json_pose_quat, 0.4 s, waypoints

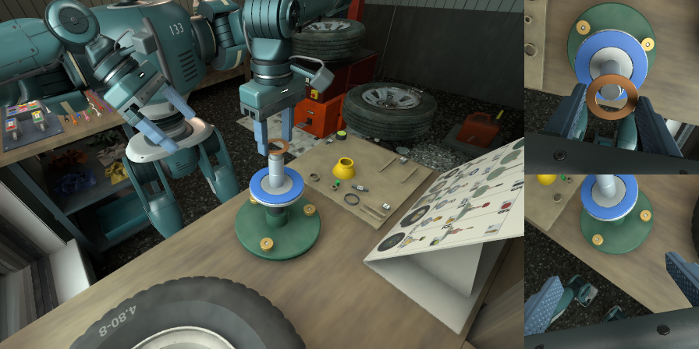R 328 -50 291, 33 43 -84, 78 -63 -1, 110. L 453 86 262, 0 0 -100, 10 -100 0, 53. Base. Camera 767 -158 526, -63 41 -66, 59 80 -6
{"right": {"position": [0.328, -0.050, 0.291], "rotation": [0.126, -0.867, -0.411, -0.252], "gripper": 0.110}, "left": {"position": [0.453, 0.086, 0.262], "rotation": [0.001, -0.999, -0.049, -0.001], "gripper": 0.053}, "base": [0.000, 0.000, 0.000]}

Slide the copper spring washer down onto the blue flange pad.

{"right": {"position": [0.328, -0.051, 0.291]}, "left": {"position": [0.451, 0.087, 0.217], "rotation": [0.002, -0.999, -0.049, 0.000], "gripper": 0.050}}
